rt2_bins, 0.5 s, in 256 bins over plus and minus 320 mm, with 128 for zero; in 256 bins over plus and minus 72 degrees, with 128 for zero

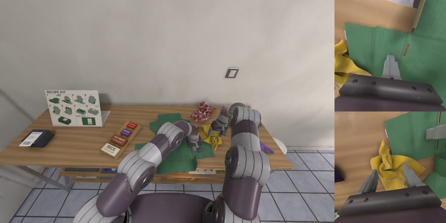R 537 -338 935, -1 6 -100, 1 100 6, 69. L 468 -191 866, 1 -20 -98, -8 98 -20, 0. Base. Camera 26 -3 1652, 72 0 -69, 0 -100 0

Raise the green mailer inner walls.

0 128 128 128 128 128 128 67 128 128 126 128 128 128 255 128 128 128
